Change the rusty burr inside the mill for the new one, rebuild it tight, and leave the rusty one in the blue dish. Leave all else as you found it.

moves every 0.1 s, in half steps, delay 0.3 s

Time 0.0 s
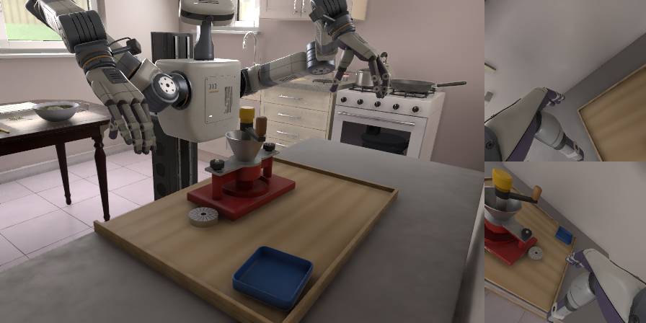C520 R447548412500600500580500439096t515488623i521606624m504606625r487607622l472604602e379485489 L571527465500600500420500560096t515512623i521394624m504394625r487393622l472396602e567512554

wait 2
Li501500500r500511501l500502501
Li502500500m501500500r500542494l502524507
Lm502500500r502564467l506554496
Li502500500r503552448l507562468
Lr502525453l504539454
Lr501504475
Ll500499483
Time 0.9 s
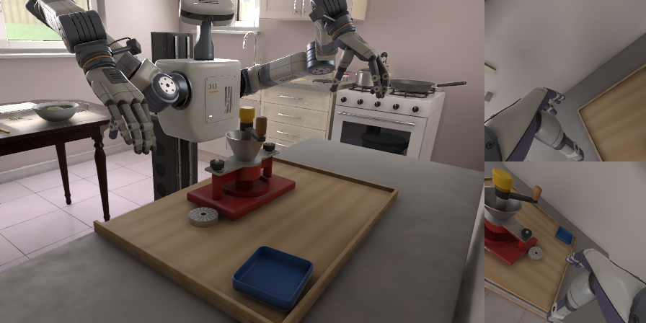C520 R447548412500600500580500439096t515488623i521606624m504606625r487607622l472604602e379485489 L571527465500600500420500560096t515512623i523395624m505394625r488436615l474421609e567512554

Lr500499497
Ll501500497
Ri501500500r500489501l500498501
Ri502500500m501500500r500458494l502476507
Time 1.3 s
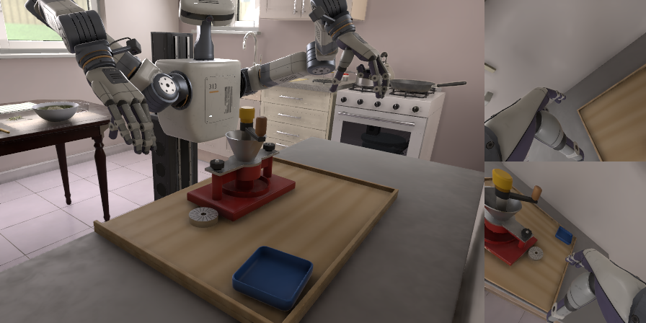C520 R447548412500600500580500439096t515488623i521606624m504606625r487607622l472604602e379485489 L571527465500600500420500560096t515512623i524395624m506394625r490460568l478461563e567512554

Rm502500500r502436467l506446496
Rm502500500r503448447l507438468
Ri501500500r502475456l504461454
Rl502488462
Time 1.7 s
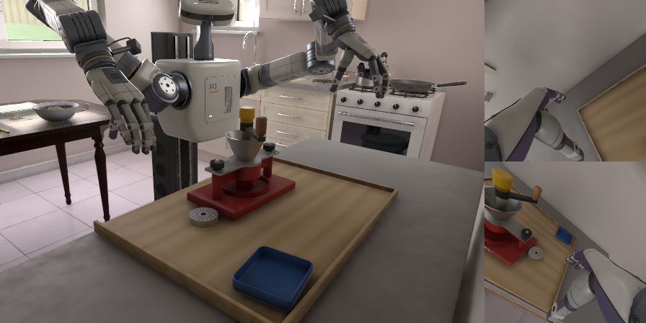C520 R447548412500600500580500439096t515488623i522605624m504606625r487591623l472598605e379485489 L571527465500600500420500560096t515512623i524395624m506394625r490460566l479461560e567512554

hold
Rr500501495l501500494
Rr500500498l500500498 B500496498
Rr500500498 B500485494
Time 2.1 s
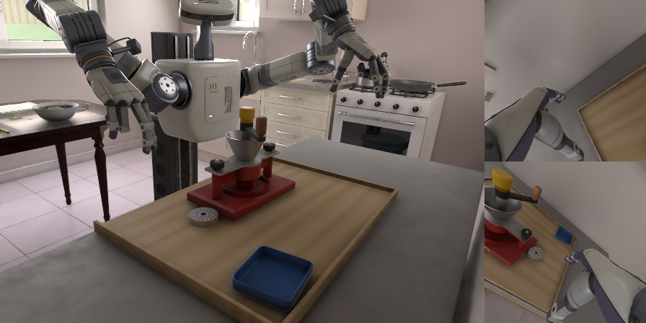C520 R447548412500600500580500439096t515488623i524605624m506606625r490539571l478539565e379485489 L571527465500600500420500560096t515512623i524395624m506394625r490460566l479461560e567512554

Rr500500498 B500470488
Rr500500498 B501457483
B501446478
Rr500501499 B502441476
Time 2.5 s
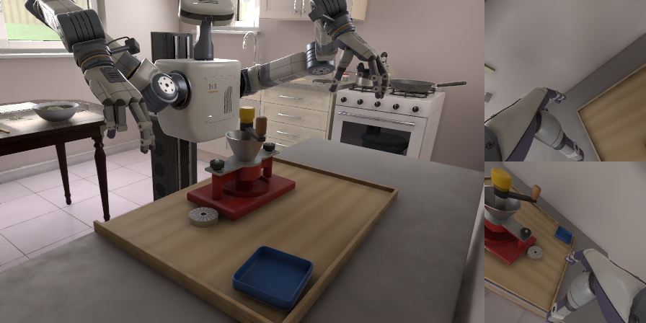C520 R445547411500600500579500439096t515488623i524605624m506606625r490539568l479539560e377485488 L570527463499600500421500561096t515512623i524395624m506394625r490460566l479461560e566512552

B503439476
B504442477
B505449479
B504459483
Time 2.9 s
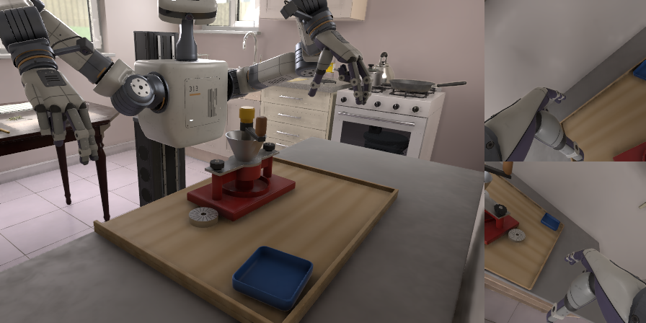C520 R422548394500600500575500434096t515488623i524605624m506606625r490540566l478539560e359485476 L550527438500600500425500566096t515512623i524395624m506394625r490460566l479461560e552512528

B503472488
B502487494
hold
hold
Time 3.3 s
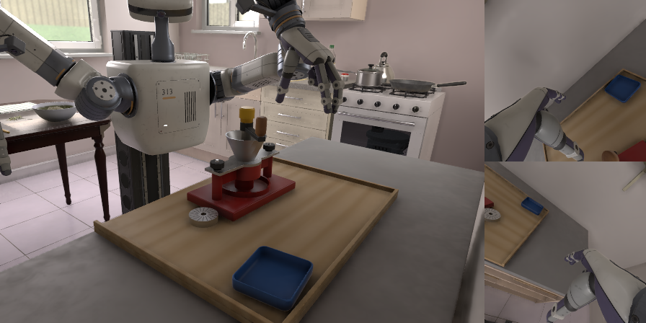C520 R399548378500600501571500430096t515488623i524605624m506606625r490540566l478539560e341485464 L529527414500600500429500570096t515512623i524395624m506394625r490460566l479461560e537512504

hold
hold
hold
hold
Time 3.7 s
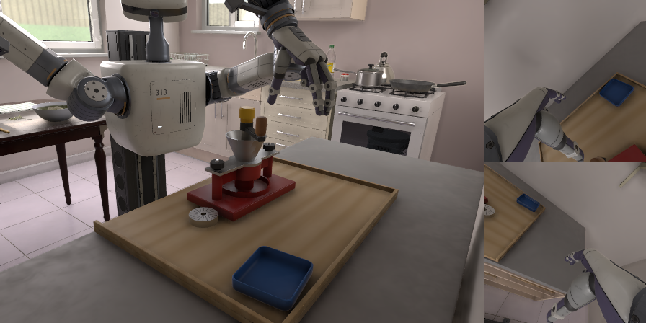C520 R396547376500600500570500429096t515488623i524605624m506606625r490540566l478539560e339485462 L527527411500600500429500571096t515512623i524395624m506394625r490460566l479461560e534512500

hold
hold
hold
R502500499499500496500
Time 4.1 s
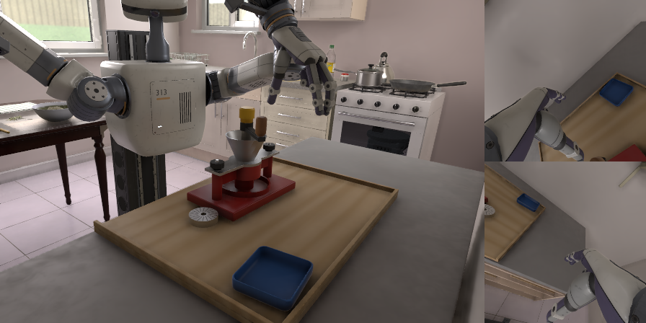C520 R395548376500600500570500429096t515488623i524605624m506606625r490540566l478539560e339485462 L526527411500600500429500571096t515512623i524395624m506394625r490460566l479461560e534512500

R506496498498500491500
R510492497499502486500
R513490494497502480500
R517486492497502474500e478526502
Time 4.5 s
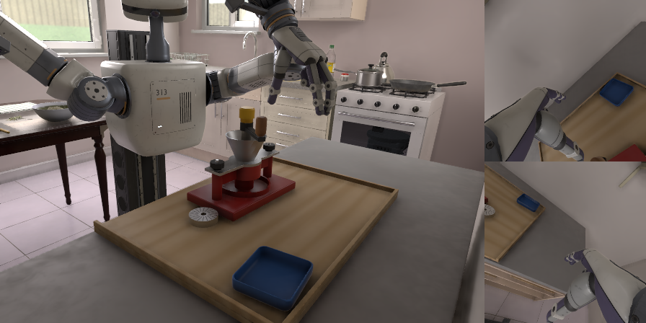C520 R396548376501600500570499429096t515488623i524605624m506606625r490540566l478539560e338485462 L526527411500600500429500571096t515512623i524395624m506394625r490460566l479461560e534512500

R520482489495502468500e476532501
R524476489494504464500e472538500
R526472487493504459500e466548499
R526466484494504457500e466554496
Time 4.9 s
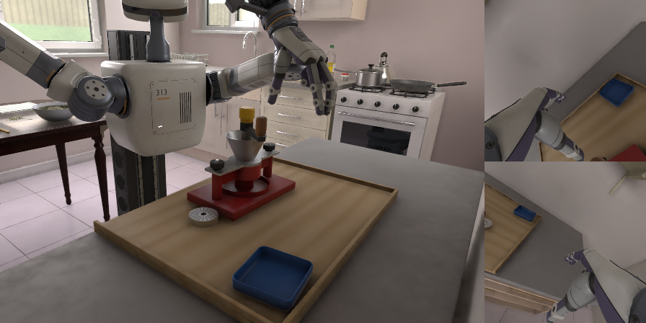C520 R399546375514599498569489428096t515488623i524605624m506606625r490540566l478539560e335489462 L526527411500600500429500571096t515512623i524395624m506394625r490460566l479461560e534512500

R526460482494506451500e467560493
R528452480495506448500e468566489
R527446479495506445500e469572486
R524444479495508443500e474576480
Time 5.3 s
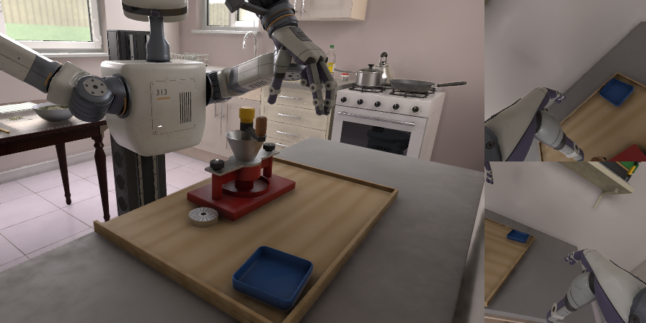C520 R405540372539592494561469427096t515488623i524605624m506606625r490540566l478539560e329498462 L526527411500600500429500571096t515512623i524395624m506394625r490460566l479461560e534512500

R523438474497508441500e477578475
R521436475498508440500e485578468
R520432474501508440500
R520432474504506441500
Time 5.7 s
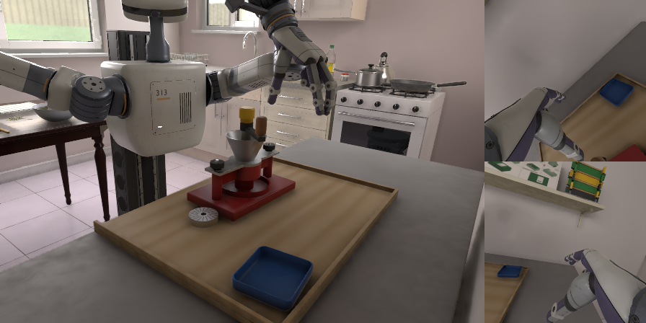C520 R411529368569571488542447426096t515488623i524605624m506606625r490540566l478539560e323511459 L526527411500600500429500571096t515512623i524395624m506394625r490460566l479461560e534512500

R522430473508506443500
R523432474511504446500
R525432477515502448500
R531432481516498452500
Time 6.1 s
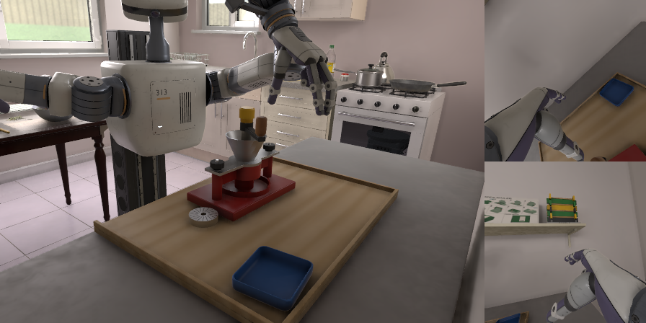C520 R416514363591538485514436425096t515488623i524605624m506606625r490540566l478539560e321527452 L526527411500600500429500571096t515512623i524395624m506394625r490460566l479461560e534512500

R537434486519496457500
R544434491520494464500
R550436496521492468500e540520438 Le500498500
R557442498523492477500e546518438
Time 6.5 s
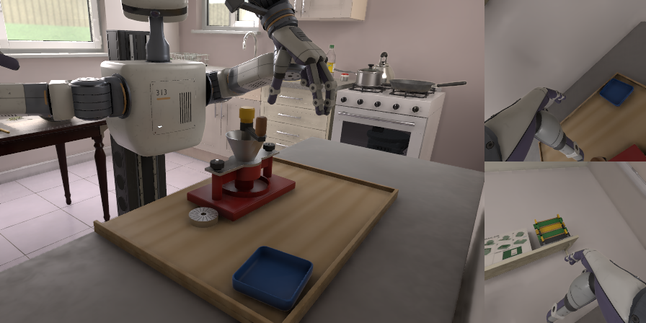C520 R421499358599505485491442419096t515488623i524605624m506606625r490540566l478539560e324540441 L526527411500600500429500571096t515512623i524395624m506394625r490460566l479461560e534512500

R567456498527496489500e552504436
R576480496532502505500e549482443
R582508497534506524500e546472448
R581532502529506540500
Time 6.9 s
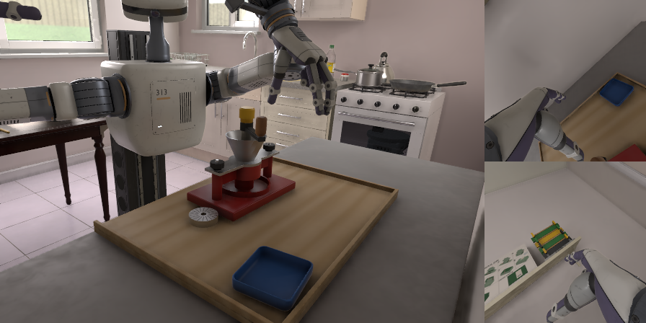C520 R431486357598485489484458411096t515488623i524605624m506606625r490540566l478539560e332543429 L526527411500600500429500571096t515512623i524395624m506394625r490460566l479461560e534512501

R572550504523506555500
R561566506517506566500e541456468 Le500500500
R546576507510502577500e537446476
R530582509504500586500
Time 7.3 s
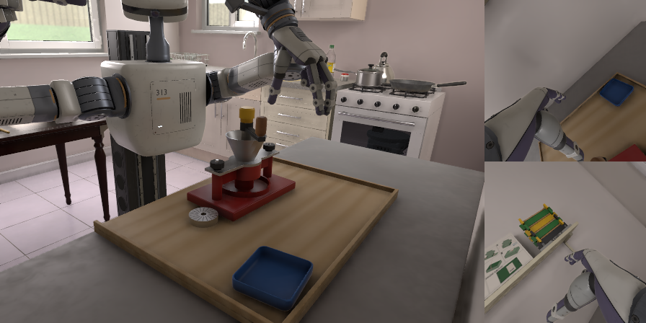C520 R447487356599500485486476404096t515488623i524605624m506606625r490540566l478539560e341539418 L526527411500600500429500571096t515512623i524395624m506394625r490460566l479461560e534512501

R513580513502496590500
R497572515502492583500e530448489
R482558516501488576500e522452495
R473546521502486570500e518450501
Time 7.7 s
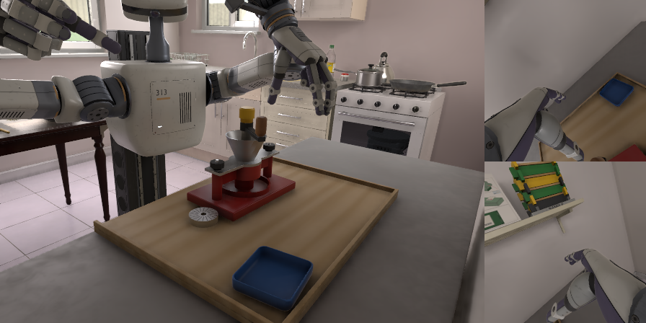C520 R456502358587548485495478403096t515488623i524605624m506606625r490540566l478539560e349530413 L526527411500600500429500571096t515512623i524395624m506394625r490460566l479461560e534512501

R467538523503486564500e517456502
R465528523503486559500e514460504
R463522521505486552500e512464506
R465514520505488545500e509468505
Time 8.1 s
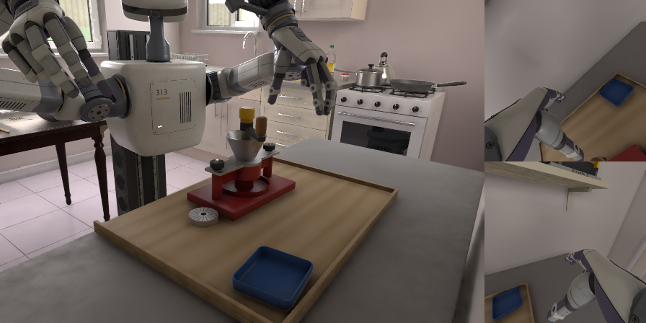C520 R452516361551585491513481403096t515488623i524605624m506606625r490540566l478539560e353521412 L526527411500600500429500571096t515512623i524395624m506394625r490460566l479461560e534512501

R469510519504490538500e509472505
R472506517504492530500e507478505
R477504513506492523500e504484505
R483502508505494516500e502488503
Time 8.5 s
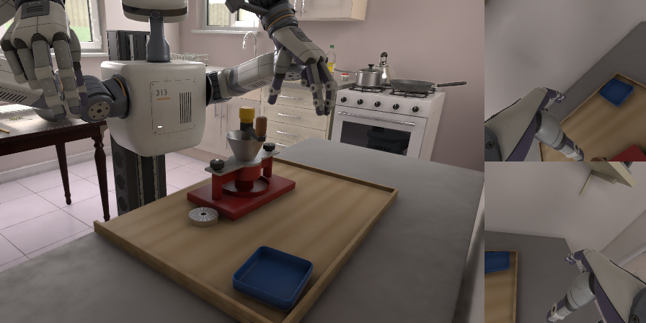C520 R444522366519598496528491404096t515488623i524605624m506606625r490540566l478539560e356513413 L526527411500600500429500571096t515512623i524395624m506394625r490460566l479461560e534512501

R491502505
R497500502500500503500
hold
hold
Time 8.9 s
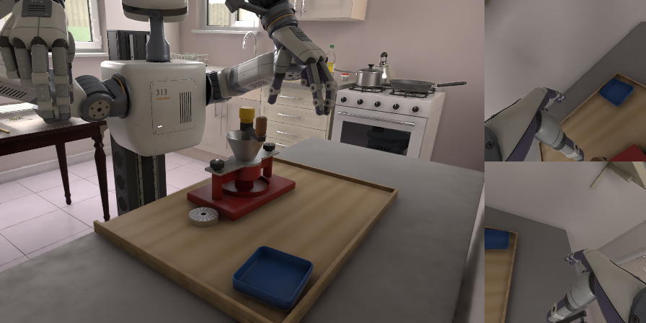C520 R438523369502600500534499406096t515488623i524605624m506606625r490540566l478539560e357510414 L526527411500600500429500571096t515512623i524395624m506394625r490460566l479461560e534512501

hold
R503500500t500501500i500499500m500499500 L500502503500502500500t500499500i500501500m500501500
R513498513t500512501i500485501m500488500 L501510520500508500500t500488501i500515501m500512500
R526496530i500485501e517496492 L502520544500516500500i500515501
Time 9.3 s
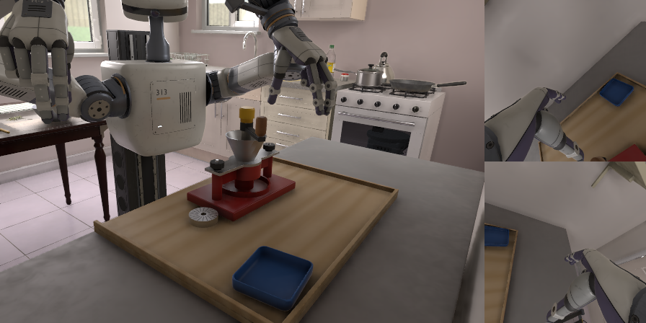C520 R438523369500600500534500406096t515488623i524605624m506606625r490540566l478539560e357510414 L526527411500600500429500571096t515512623i524395624m506394625r490460566l479461560e534512501

R547494552t500514501i500487500m500488500e530492486 L506528569500520500500t500486501i500513500m500512500
R562494568t500511500i500489500m500488500e540480486 L507534586500520500500t500489500i500511500m500512500
R572494581t500512500i500488500m500488500e546460494 L506540595501520502500t500488500i500512500m500512500
R576496586t500513500i500488500m500488500e551450500 L506540597501520502500t500487500i500512500m500512500
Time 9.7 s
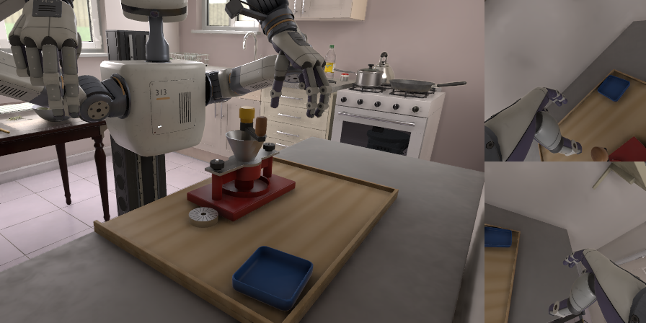C520 R441522373500600500534500406080t515499624i524591625m506596625r490540566l478539560e358509413 L526529416500600500435500576080t515501624i524409625m506404625r490460566l479461560e539514504

R577498587t500511500i500495500m500489500e557446504 L506540597501520502500t500488500i500505500m500512500
R577498587t500503500i500496500m500495500e563446506 L506542595501522502500t500491500i500505500m500505500
R577500587t500502500m500496500e569444509 L505544593501522502500t500498500m500505500
R577502587t500501500e574446513 L505548593501522502500t500502500i500501500m500501500
